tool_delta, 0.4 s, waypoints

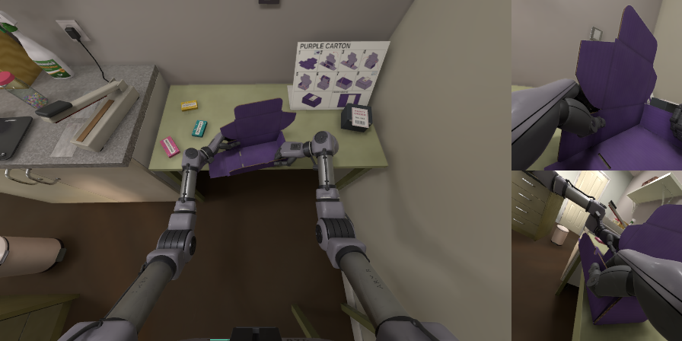R 110 706 355, -33 94 -2, -92 -33 20, 0, tips 42 75 96, 22 69 128, 5 35 102, -10 38 111, -28 47 105. L -85 675 445, 84 50 21, -2 41 -91, 0, tips 18 -43 124, 21 -58 125, 5 -50 124, -11 -47 119, -29 -52 109. Base. Head 0 66. Camera 1511, 0 91 41, 100 0 0

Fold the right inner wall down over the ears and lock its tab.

R524505507499495518501t500502499i500497499m500496496r500495496l501496498 L499493502486507508500t503464478i498522490m500509495r500500500l500500500 B500500500
